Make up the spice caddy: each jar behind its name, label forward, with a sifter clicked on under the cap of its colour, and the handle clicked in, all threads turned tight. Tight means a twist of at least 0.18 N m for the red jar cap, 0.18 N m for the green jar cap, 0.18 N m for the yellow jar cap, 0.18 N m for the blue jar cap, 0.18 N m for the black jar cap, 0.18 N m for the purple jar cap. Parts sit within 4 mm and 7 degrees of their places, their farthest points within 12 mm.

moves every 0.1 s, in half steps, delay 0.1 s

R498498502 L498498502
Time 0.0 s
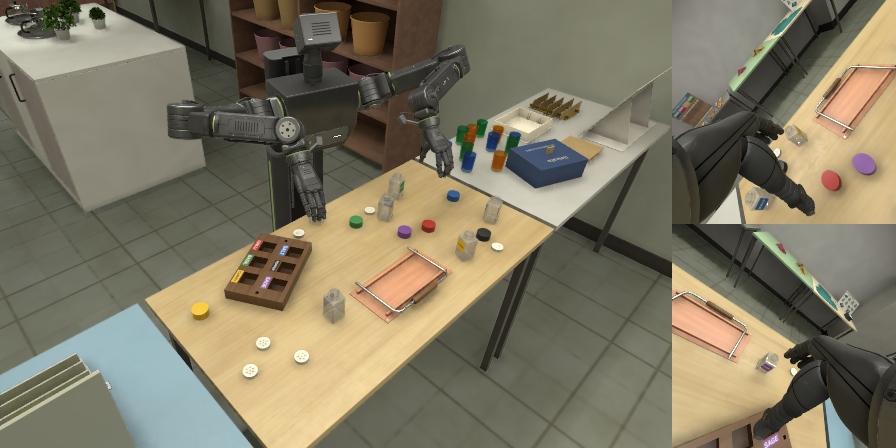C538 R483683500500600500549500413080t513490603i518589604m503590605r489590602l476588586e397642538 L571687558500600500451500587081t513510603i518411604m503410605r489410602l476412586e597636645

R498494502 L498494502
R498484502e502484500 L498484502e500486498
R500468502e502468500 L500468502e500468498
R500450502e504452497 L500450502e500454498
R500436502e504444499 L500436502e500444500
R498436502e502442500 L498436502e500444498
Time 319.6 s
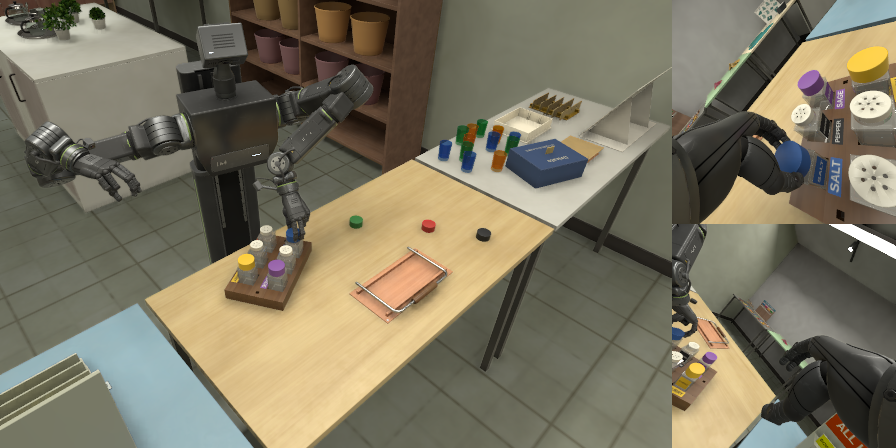C538 R376658474547587482581450469054t512506604i520573605m505573605r492534555l482533550e301677533 L468719516500600501463500593038t513485604i520435605m505435605r491464547l482464542e513631571

L503502506500604500500e583556567
L503502506500604502500t501476494i499513498m500512497e569554561
L503502506500604502500e556550551
L503502504498604502500i499514498e543552539
L503502504498604502500t500477494e535556524
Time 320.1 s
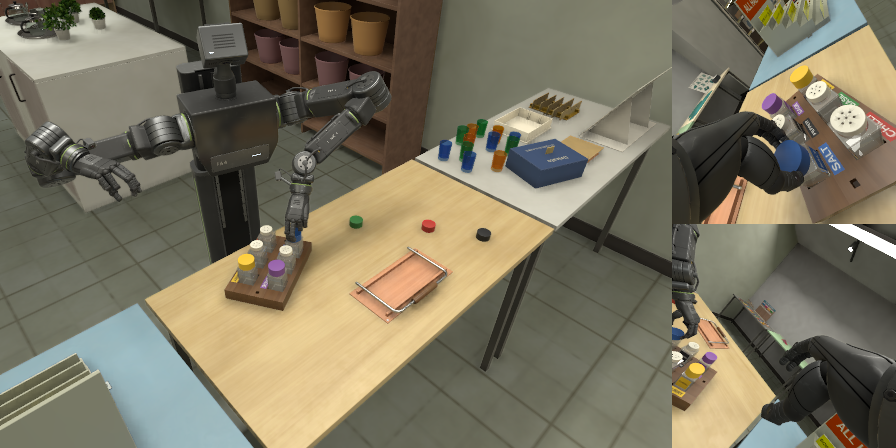C538 R376658474547587482581450469054t512506604i520573605m505573605r492534555l482533550e301677533 L468719516501600502533498594037t514484604i519434605m505435605r491464547l482464542e526641583

L502502502498604502500
L500500502498604502500t500479495i499513498
L500502502499606504500
L501502504501606504500
L501500504501606504500e489568457
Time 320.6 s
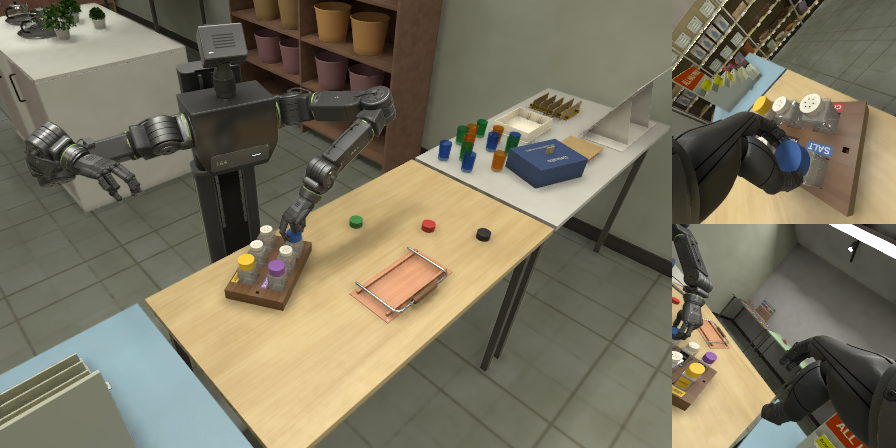C538 R376658474547587482581450469054t512506604i520573605m505573605r492534555l482533550e301677533 L468719516502600500586499550037t513485604i519434605m505435605r491464547l482464542e530656583

L501500504503606504500t500479495i499512498m501511497
L501500504502604502500e464530435
L499500504502592502500
L499500504500576502500t500484497i499509499m500509498e464510445
L499500504500548502500t500495500i500503500m500503500
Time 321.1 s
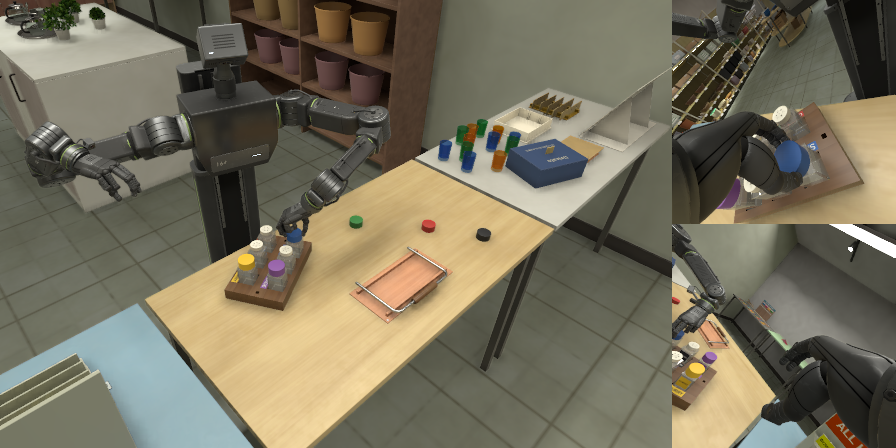C538 R376658474547587482581450469054t512506604i520573605m505573605r492534555l482533550e301677533 L468719516500600500599499484038t512485604i520435605m506435605r491464547l482464542e525662572

L498498502500526500500t501500500i500499500m500499500
Lt501501500i500498500
L498498502500500500500t500501500i500497500m500498500
L498498502500484500500t500501500i500497500m500497500
L498498502500464500500t500506500i500495500m500494500r500501501l500501501
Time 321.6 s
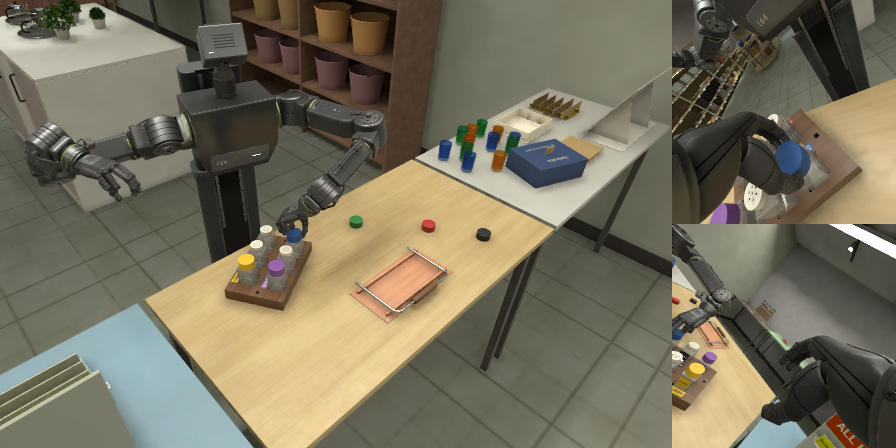C538 R377658474547587482581450469054t512506604i520573605m505573605r492534555l482533550e301677533 L468719516500600500595500470044t512488605i520432605m505432605r491464547l482464542e524662570

L498498502500438500500t500508500i500495500r500500503l501503502e525484538
L500498502500416500500t500505500i500498500m500497500r500501504l500501503
L500498502500404500500r500503504l501502504
L500498502498398502500r500502504l500501505e526454556
L500498502498398502500r500501504
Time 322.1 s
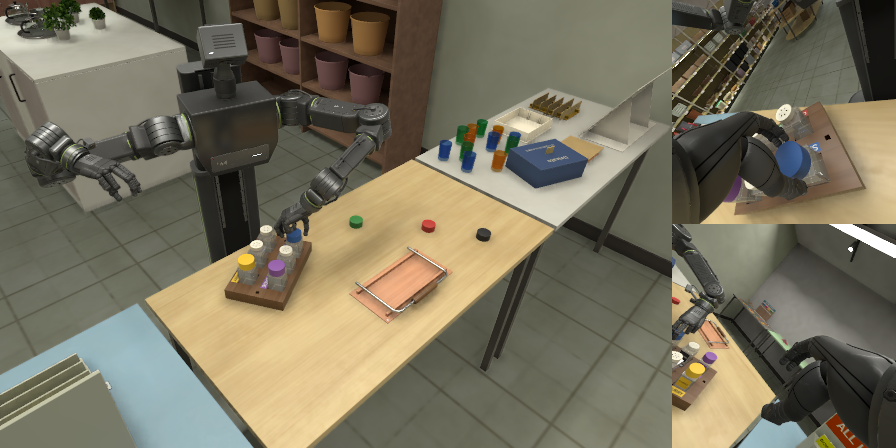C538 R377658474547587482581450469054t512506604i520573605m505573605r492534555l482533550e301677533 L468719515501600500597499524054t512494605i520428605m505428605r492466552l482468547e529657579

L500498502498398502500
L501498504498400502500e483408517
L501498504498402502500r500500501l501500501e486432513
L499496506498402502500
L499496504498400502500
